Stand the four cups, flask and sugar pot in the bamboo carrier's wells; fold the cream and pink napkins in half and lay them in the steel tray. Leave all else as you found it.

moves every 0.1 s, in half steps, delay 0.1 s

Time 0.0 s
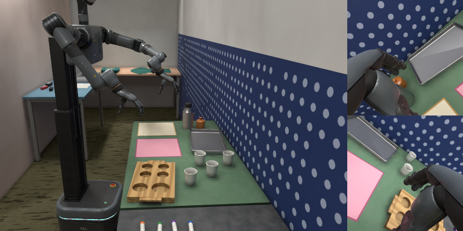C518 R444612611500600500600500498096t517487622i529606624m506607625r482607621e360501596 L494607712501600500400501502096t517513622i529394623m506393625r482393621e434536793

hold
L500492500
L500480500
L500466500
L499452501
L500450500
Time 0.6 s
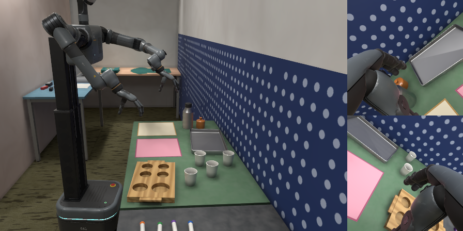C518 R444612611500600500600500499096t517487622i529606624m506607625r482607621e360501596 L494601712501600500400501502096t517513622i529394623m506393625r482393621e434534793

L500462500
L500478500
L500492500
L500498500
hold
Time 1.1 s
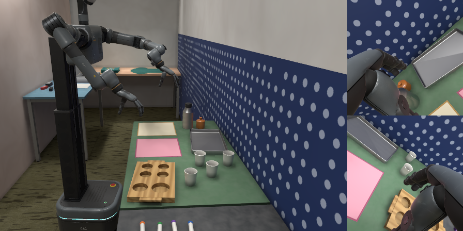C518 R444612611500600500600500498096t517487622i529606624m506607625r482607621e360501596 L494594712501600500400501502096t517513622i529394623m506393625r482393621e435530795

hold
B500500496
B500500486
B500500472
R497500497 B500500458
L497500494 B500500446
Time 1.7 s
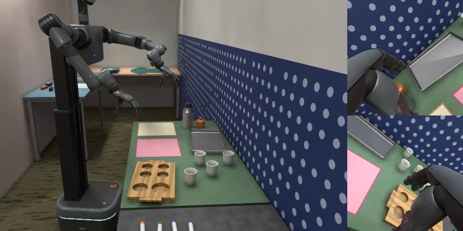C518 R438612606500600500600500493096t517487622i529606623m506607625r482607621e355501595 L494594705501600499400501507096t517513622i529394623m506393625r482393621e438530791

R496502496 B500500437
R497500497 L499498496 B500500431
L499498499 B500500427
B500500425
B500500425
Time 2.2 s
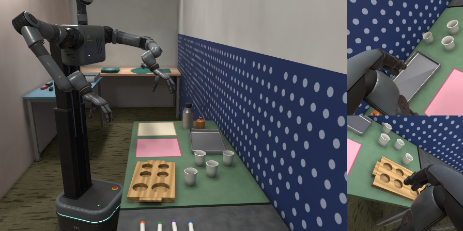C518 R406612585500600500595500469096t517487622i529606623m506607625r482607621e326500596 L485594667500600499405501532096t517513622i529394623m506393625r482393621e451530767

B500500429
B500500436
B500500444
B500500455
R503498503 B500500468
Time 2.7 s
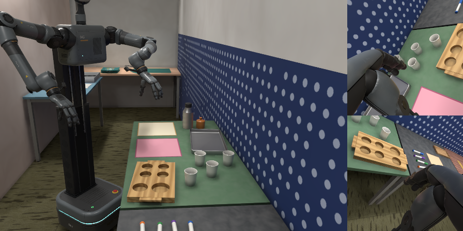C518 R370613574500600500585500447096t517487622i529606623m506607625r482607621e294500604 L466594634500600499416501554096t517513622i529394623m506393625r482393621e459530737

L504500504 B500500482
B501500494
R504500504 L504500504 B506500499
R504500501 B516500498
B526500494
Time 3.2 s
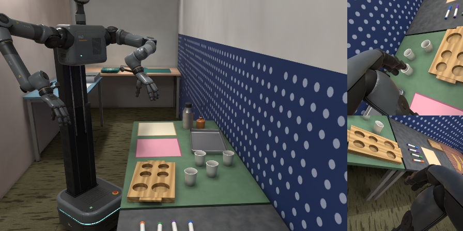C518 R364612572500600500582500442096t517487622i529606623m506607625r482607621e287500607 L463593628501600499418501558096t517513622i529394623m506393625r482393621e461530729

B535500491
B544499489
B551499487
B556499487
B560499488
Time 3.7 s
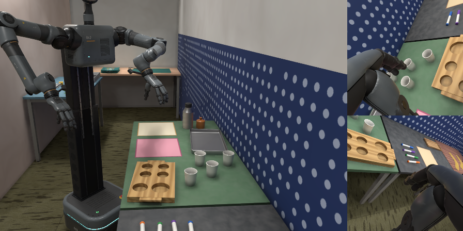C518 R377612557500600500579500439096t517487622i529606623m506607625r482607621e299501597 L478594609500600499421501561096t517513622i529394623m506393625r482393621e477530713

B563499487
B564499486
B564499486
B562499486
B558499487
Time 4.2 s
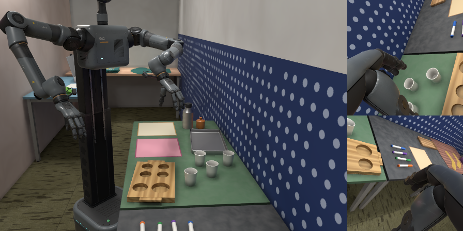C518 R396612535500600500576500435096t517487622i529606623m506607625r482607621e320501579 L500594581500600499424501565096t517513622i529394623m506393625r482393621e504530686

B553499489
B546500490
B538500492
B529500493
B520500494
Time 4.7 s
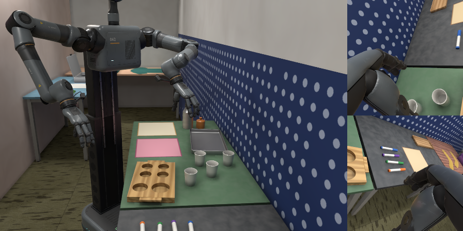C518 R410613517500600501574501432096t517487622i529606623m506607625r482607621e336501564 L515594560500600499427500568096t517513622i529394623m506393625r482393621e524530663

B510500497
hold
hold
hold
hold
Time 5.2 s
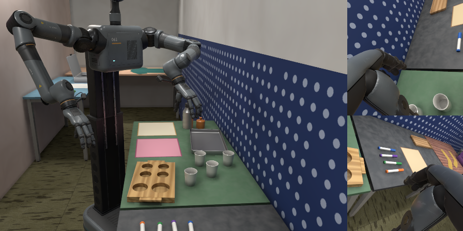C518 R411612515500600500573500432096t517487622i529606623m506607625r482607621e339501561 L516594557500600499427501569096t517513622i529394623m506393625r482393621e528530658

hold
hold
hold
hold
hold
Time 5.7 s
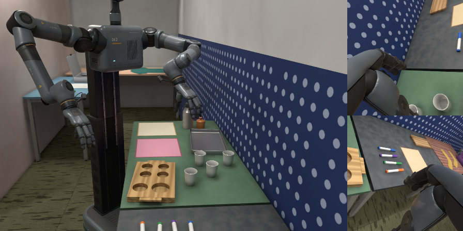C518 R411612515500600500573500432096t517487622i529606623m506607625r482607621e339501561 L517594556500600499427501569096t517513622i529394623m506393625r482393621e528530658

R499502501 L499502501
R500510500e500510500 L500510500e500510500
R501520499e503518500 L501522499e500522500
R501530499e503530500 L501530499e500532500
R503538500e500540500 L500538500e500538500
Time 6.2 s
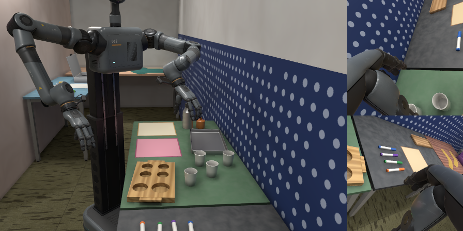C518 R411616515500600500573500432096t517487622i529606623m506607625r482607621e339503561 L517597557500600499427501568096t517513622i529394623m506393625r482393621e528532658

R501546501e494552500 L499544501e500544500
R500554500e490562502 L499552501e499546499
R500552500e494558500 L500552500e499546499
R500544500e499546499 L500544500e500544500
R500538500e500538500 L500538500e500538500
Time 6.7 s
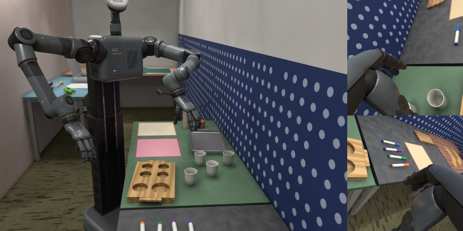C518 R411629515500600500573500432096t517487622i529606623m506607625r482607621e337517561 L517610557500600499427501568096t517513622i529394623m506393625r482393621e528544657

R500538500e500540500 L500538500e500538500
R500538500e501538499 L500538500e500540500
R501536499e501536499 L500536500e500538500
R500536500e500536500 L500536500e500536500
R501536501e499536501 L500536500e500536500
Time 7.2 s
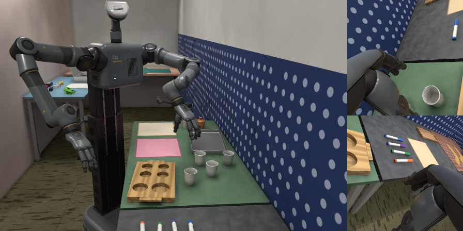C518 R411639515500600500573500432096t517487622i529606623m506607625r482607621e337528561 L517621557500600499427501569096t517513622i529394623m506393625r482393621e528555657

R500536500e500536500 L501536501e501536501
R500536500e500536500 L501534501e501536501
R500536500e501534501 L500534500e500536500
R500542500e500542500 L499542501e500542500
R500542500e500544500 L499544501e500544500
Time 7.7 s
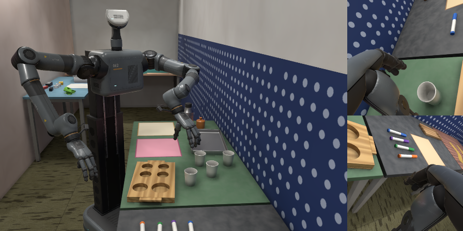C518 R411649515500600500573500432096t517487622i529606623m506607625r482607621e338538561 L517631557500600499427501569096t517513622i529394623m506393625r482393621e528565658

R501540501e500540500 L500542500e500542500
R499542501e500540500 L500540500e500540500
R500540500e500542500 L500540500e500540500
R500540500e500542500 L500540500e500540500
R500538500e500538500 L500538500e500540500
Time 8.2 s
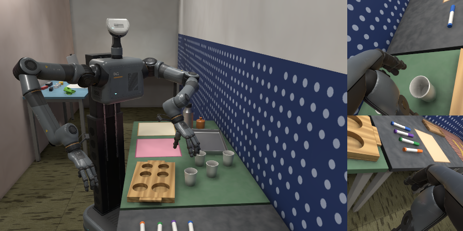C518 R411661515500600500573500432096t517487622i529606623m506607625r482607621e337549561 L517643557500600499427501568096t517513622i529394623m506393625r482393621e528576658

R500538500e500538500 L500538500e500540500
R500532500e504530499 L500534500e500536500
R501524501e510518498 L499526501e501532501
R501514501e510508498 L500514500e501520501
hold
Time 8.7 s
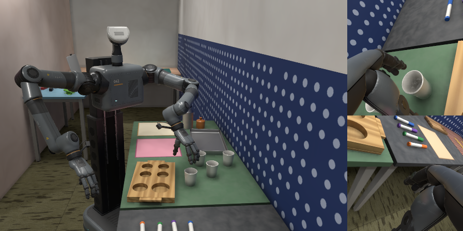C518 R411670515500600500573500432096t517487622i529606623m506607625r482607621e338558561 L516651557500600499427501569096t517513622i529394623m506393625r482393621e528586658

hold
hold
hold
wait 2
R500500500 Lr500504501
Lr502523499
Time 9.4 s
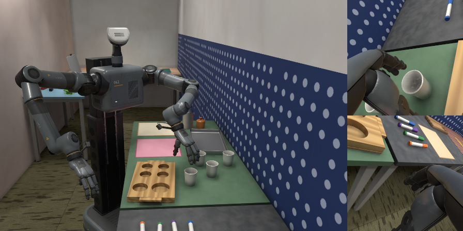C518 R411670515500600500573500432096t517487622i529606623m506607625r482607621e339558561 L517651557500600499427501569096t517513622i529394623m506393625r482393621e528587658

Lr505557481
Lr504559457
Lr502536449
hold
hold
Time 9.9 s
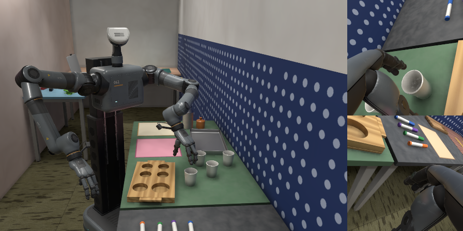C518 R411670515500600500573500432096t517487622i529606623m506607625r482607621e339558561 L517652557500600499427501568096t517513622i529394623m506393625r487459581e528587658

Lr500500496
L499500501
L496500501499498504500
L487502499496496510500
L477504498492494517500e503504506
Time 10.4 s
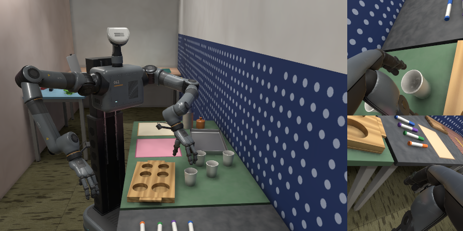C518 R411670515500600500573500432096t517487622i529606623m506607625r482607621e339558561 L516652557499600499427500568096t517513622i529394623m506393625r487460567e528587658

L466506495488492527500e503504508
L455502492485486538500e504506513
L445498491482482547500e505510515
L438492490480476556500e506512520
L433482489479470565500e506516523
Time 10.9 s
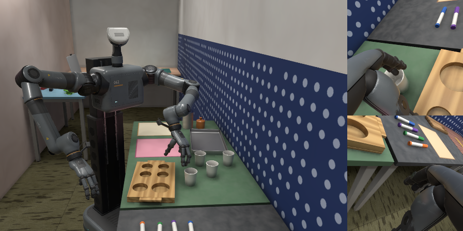C518 R411670515500600500573500432096t517487622i529606623m506607625r482607621e339558561 L505652554471595486422485561096t517513622i529394623m506393625r487460567e529589660

L435468484477464575500e506516525
L439456483479458585500e506516528
L449442481481452592500e506518528
L466428478483446601500e505520532
L488418478486440609500e505522535
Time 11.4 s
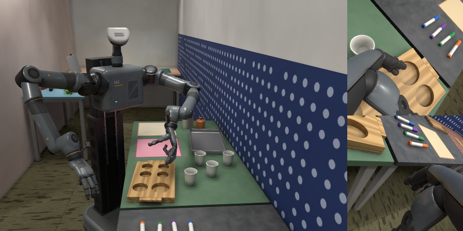C518 R411670515500600500573500432096t517487622i529606623m506607625r482607621e339558561 L486640549428548451432439540096t517513622i529394623m506393625r487460567e530593667

L515414479489436618500e505522538
L545416482491432625500e504522540
L578424489494428630500e502522544
L606442497498426634500e499524544
L629464507498424637500
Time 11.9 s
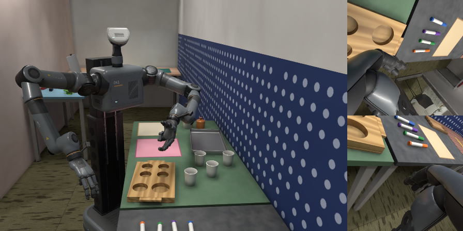C518 R411670515500600500573500432096t517487622i529606623m506607625r482607621e339558561 L495615542465472411510404527096t517513622i529394623m506393625r487460567e532598676

L642474514495426632500
L643464513491434616500
L639448512486440604500e503496511
L629448513485446596500
L622458520485448594500
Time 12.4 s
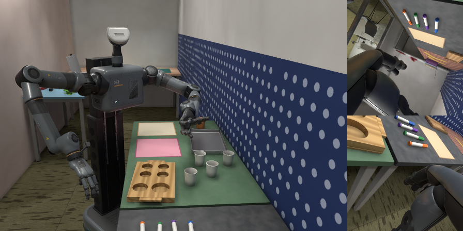C518 R411670515500600500573500432096t517487622i529606623m506607625r482607621e339558561 L535604545559482421570462560096t517513622i529394623m506393625r487460567e532600684

L611470526486450589500
L597484532487454588500e503492503
L578498534487458585500e501498504
R500500500 L564508534489460584500
L549512533493462579500
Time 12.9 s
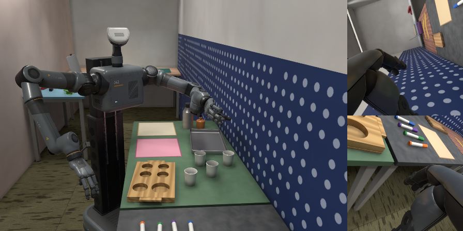C518 R411670515500600500573500432096t517487622i529606623m506607625r482607621e339558561 L564601554579539453541524588096t517513622i529394623m506393625r487460567e533597686

L532516533494464575500
L522518535497466569500
L519524543503468564500
L515526553510468559500
L508528558514468552500
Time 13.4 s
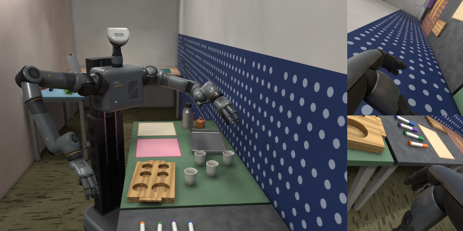C518 R411670515500600500573500432096t517487622i529606623m506607625r482607621e339558561 L572607564547584473486538592096t517513622i529394623m506393625r487460567e534594687

L500526558518472545500e502496510
L494522552518478539500e500498508
L488516544515484534500e500498508
L488512538513486527500
L488510530510490521500
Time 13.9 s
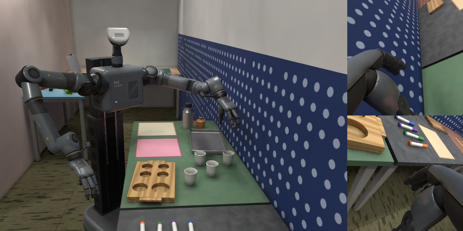C518 R411670515500600500573500432096t517487622i529606623m506607625r482607621e339558561 L571615580513599493454512588096t517513622i529394623m506393625r487460567e535592690

L490504521507494515500
L493502513504496510500
hold
L499500501501500501500
L501500501
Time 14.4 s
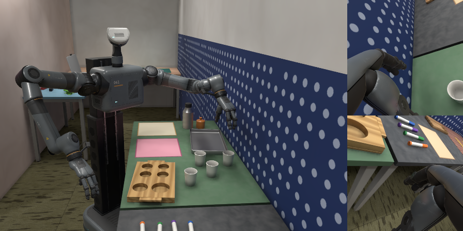C518 R411670515500600500573500432096t517487622i529606623m506607625r482607621e339558561 L568616585500600499448501585096t517513622i529394623m506393625r487460567e535592692

hold
Lt500499500m500501500
L501508504500498500500t500494502i499506501m500506500
L506522511500496500500t500489502i499511501m500512500
L513540521500492500500t500493502i500502501m500503500
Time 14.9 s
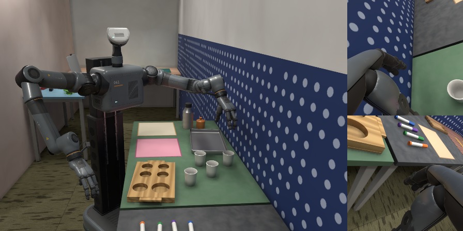C518 R411670515500600500573500432096t517487622i529606623m506607625r482607621e339558561 L568617585500600500447500585096t517512622i529396624m506395625r487460567e535592692

L520558531500490500500t500489501i500503501m500504500r500500498
L526572539500486500500t500498500i500504500m500503500r500501500
L528584543500484500500t500497500i500504500r500500499
L528588546501484499500t500492501i500504500m500506500r500500498
L529590548501484499500t500501499i500498499m500501500r500500501
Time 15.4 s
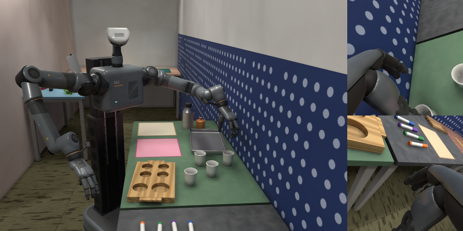C518 R411670515500600500573500432096t517487622i529606623m506607625r482607621e339558561 L574633594500600500438500579079t517500624i528405626m506404625r487460566e533598699

L528586543500484500500t500502499m500501500
L522580538500486500500t500496500i500502500m500504500r500500499
L515562525t500501500i500499500m500499500r500500501
L507548513500496500500t500503499i500500499r500500501
L501528501
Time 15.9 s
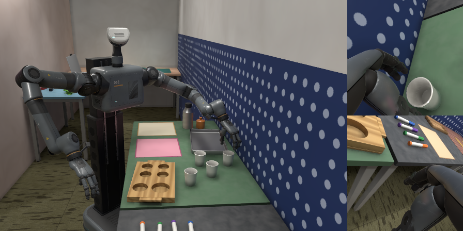C518 R411670515500600500573500432096t517487622i529606623m506607625r482607621e339558561 L581655605500600500429500571073t517496624i528406626m506408625r487460565e529605706

hold
hold
hold
L500508492
L501518482
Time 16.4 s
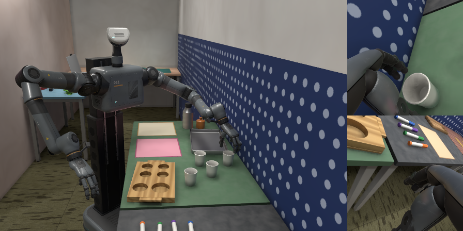C518 R411670515500600500573500432096t517487622i529606623m506607625r482607621e339558561 L581659605500600500429500570079t517501623i528405624m506405625r487460567e528607705

L501534482
L500544489t500495500i500505500m500503500
L499544496t500493500i499507500m500505500
L500532500t500493500i499507500m500505500
L500518500t500493500i499507500m500505500
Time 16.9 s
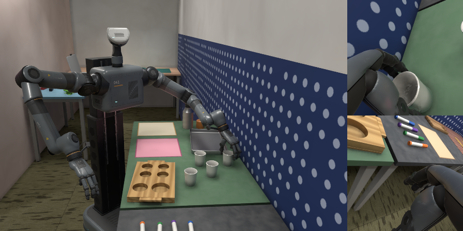C518 R411670515500600500573500432096t517487622i529606623m506607625r482607621e339558561 L581669601500600501429499570070t517496623i527410624m506409625r487460567e527611701

Lt500494500i499507500m500505500
Lt500494500i499506500m500505500
Lt500495500i499506500m500505500
Lt500500501i500500501m500505500
Lt500501500m500505500
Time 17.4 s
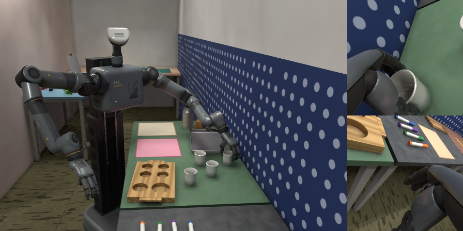C518 R411670515500600500573500432096t517487622i529606623m506607625r482607621e339558561 L581670601500600500429500570056t517490623i527418624m506417625r487460567e526612700

Lm500505500
Lm500501500
Lt500492500i500503499m500502499r500500499
Lt501484499i500506499m500505499r500500497
L499498501t501480498i499508499m500508498
L500484500r500500497e506488506
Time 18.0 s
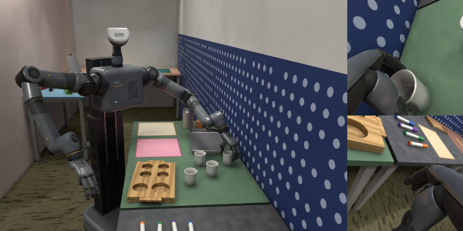C518 R411670515500600500573500432096t517487622i529606623m506607625r482607621e339558561 L581670601500600500429500570053t517488623i527418625m506420624r487460565e526612700

L500464500t501481498i499511499m500511498r500500497
L496440499r500500497
L487422496r500500497
L467418491i499510499r500500497
L445428485
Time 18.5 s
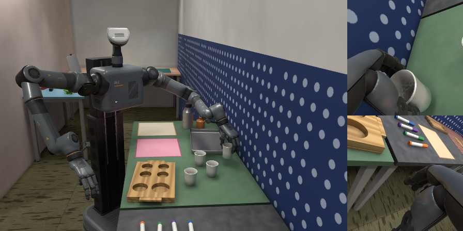C518 R411670515500600500573500432096t517487622i529606623m506607625r482607621e339558561 L579656601500600500429500570052t516488624i527419625m506420624r487460560e528608702

L423448479r500499498
L408470475
L398486474e496510493
L395492474t502480497r500499499e495512485
L396494472e494518477
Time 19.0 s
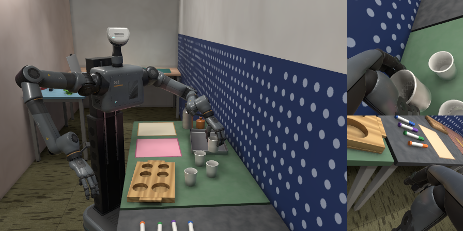C518 R411670515500600500573500432096t517487622i529606623m506607625r482607621e339558561 L556646595500600500429500570052t516488624i527419625m506421624r487459558e528607703

L396496472
L396494472r500499499
L396492472
L396494472
L395494474
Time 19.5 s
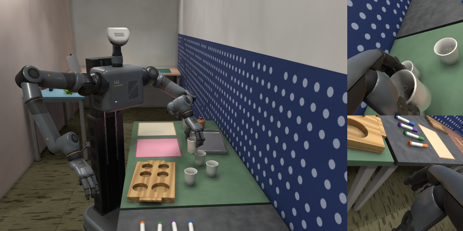C518 R411670515500600500573500432096t517487622i529606623m506607625r482607621e339558561 L527645587500600500428500570052t516488624i527419625m506420624r486457557e526613695

L398494474e486518442
L398496474e483516439
L406504476e478518442
L418516479e475518451
L440530484
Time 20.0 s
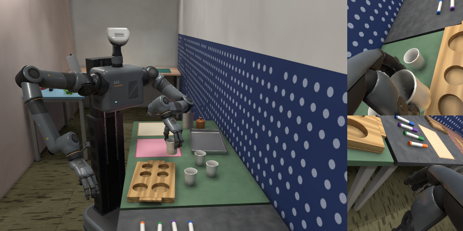C518 R411670515500600500573500432096t517487622i529606623m506607625r482607621e339558561 L500645581500600500428500570052t516488623i527419625m506420624r486457557e521619679

L463538489
L479546496
L489550497
L494546500
L499536501
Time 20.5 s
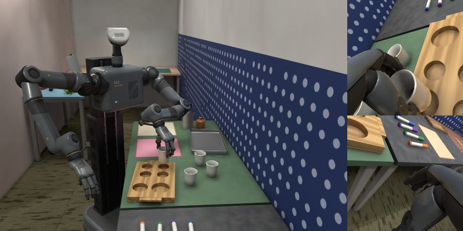C518 R411670515500600500573500432096t517487622i529606623m506607625r482607621e339558561 L492657578500600500428500570052t516488623i527419625m506420624r486457557e516624675

L501520501
hold
L500500500
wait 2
L500502500
L501506501
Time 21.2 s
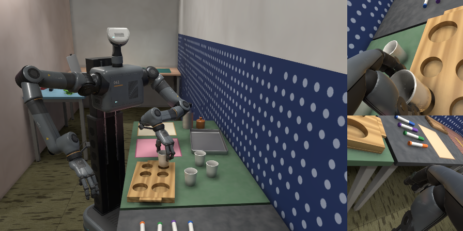C518 R411670515500600500573500432096t517487622i529606623m506607625r482607621e339558561 L492661578500600500429500570052t516488623i527419625m506420624r486457557e515625677

L501508501
L500510500
L500510500t503480497
L499510501
L499508501
